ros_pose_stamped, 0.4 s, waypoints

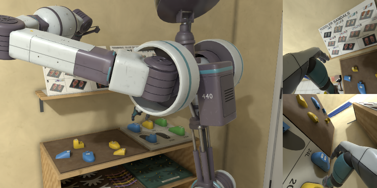R 693 -514 104, 43 -27 -86, 55 83 1, 51, tips 21 9 153, 21 106 154, 8 54 92. L 649 67 519, 0 0 -100, -100 0 0, 119, tips 22 14 152, 30 -130 154, 6 -130 154. Camera -486 877 688, 63 -75 -22, -77 -64 0
right_pose: {position: {x: 0.6926, y: -0.5136, z: 0.1042}, orientation: {x: 0.279, y: 0.924, z: -0.071, w: 0.253}}
right_gripper: {position: 0.0511}
right_thumb: {thumb_x: 0.0208, thumb_y: 0.0085, thumb_z: 0.1530}
right_index: {index_x: 0.0214, index_y: 0.1058, index_z: 0.1544}
right_middle: {middle_x: 0.0083, middle_y: 0.0543, middle_z: 0.0919}
left_pose: {position: {x: 0.6487, y: 0.0670, z: 0.5192}, orientation: {x: 0.707, y: -0.707, z: -0.001, w: 0.001}}
left_gripper: {position: 0.1190}
left_thumb: {thumb_x: 0.0215, thumb_y: 0.0136, thumb_z: 0.1519}
left_index: {index_x: 0.0299, index_y: -0.1296, index_z: 0.1536}
left_middle: {middle_x: 0.0058, middle_y: -0.1302, middle_z: 0.1545}

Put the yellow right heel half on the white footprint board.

right_pose: {position: {x: 0.7267, y: -0.3686, z: 0.1052}, orientation: {x: 0.475, y: 0.855, z: -0.096, w: 0.185}}
right_thumb: {thumb_x: 0.0218, thumb_y: 0.0088, thumb_z: 0.1530}
right_index: {index_x: 0.0214, index_y: 0.1062, index_z: 0.1544}
right_middle: {middle_x: 0.0088, middle_y: 0.0544, middle_z: 0.0926}
left_pose: {position: {x: 0.6484, y: 0.0668, z: 0.5199}, orientation: {x: 0.707, y: -0.707, z: 0.000, w: 0.000}}
